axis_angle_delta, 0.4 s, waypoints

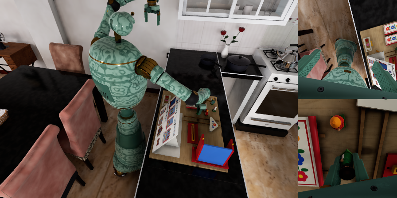R 373 -493 61, 0 -1 -100, -72 -70 1, 23. L 425 71 654, 4 0 -100, 0 -100 0, 110. Base. Camera -599 -796 1071, 55 49 -68, 66 -75 -1

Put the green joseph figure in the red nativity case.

right position: -4.6 -4.7 1.2; rotation: 0.09 -0.01 1.00 23.8; gripper: 1.5
base: 0.0 0.0 0.0
